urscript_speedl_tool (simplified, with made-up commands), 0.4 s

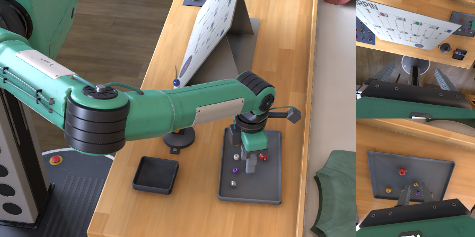R 126 1017 901, 1 100 0, 18 0 -98, 30. L -29 682 1262, 0 100 0, -16 0 -99, 110. Camera 1901, -2 70 72, 100 3 0

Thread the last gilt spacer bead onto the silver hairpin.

right: speedl(in_tool([-0.001, 0.001, 0.037, 0.00, 0.00, 0.00]), a=5)
right: rq_move(185)
left: speedl(in_tool([0.000, 0.000, 0.000, 0.00, 0.00, 0.00]), a=5)
left: rq_move(0)
